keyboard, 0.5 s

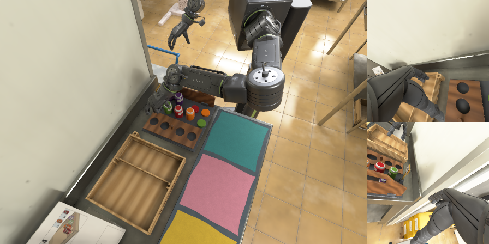R -39 635 867, 0 100 0, -90 0 -43, 81, tips 13 -10 103, 18 89 104, 3 90 105, -11 90 102, -24 88 86. L -127 656 473, 0 100 0, 94 0 35, 76, tips 13 4 105, 20 -84 106, 5 -86 105, -8 -34 55, -18 -33 50. Base. Camera 857, -3 85 52, 100 3 0

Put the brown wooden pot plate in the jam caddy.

L> d21 f34 w2 e1 x12 thumb 0 5 -1 index 0 3 -1 middle 0 6 0 ring 0 0 2
